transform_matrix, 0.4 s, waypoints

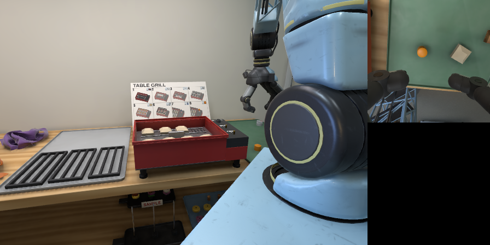R 289 -470 184, -5 -9 -99, -54 -83 10, 52, tips 0 -39 161, 30 124 157, 0 37 163, -30 124 157. Base. Camera 66 360 372, 57 -76 -30, -80 -60 0
matrix: 0.840 -0.541 -0.054 0.289 -0.543 -0.835 -0.090 -0.470 0.004 0.105 -0.995 0.184; gripper: 0.052; thumb: 0.000 -0.039 0.161; index: 0.030 0.124 0.157; middle: 0.000 0.037 0.163; ring: -0.030 0.124 0.157
base: 0.000 0.000 0.000

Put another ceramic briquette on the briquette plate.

matrix: 0.636 -0.770 -0.049 0.228 -0.772 -0.634 -0.047 -0.532 0.005 0.068 -0.998 0.154; thumb: 0.000 -0.038 0.160; index: 0.030 0.124 0.158; middle: 0.000 0.036 0.163
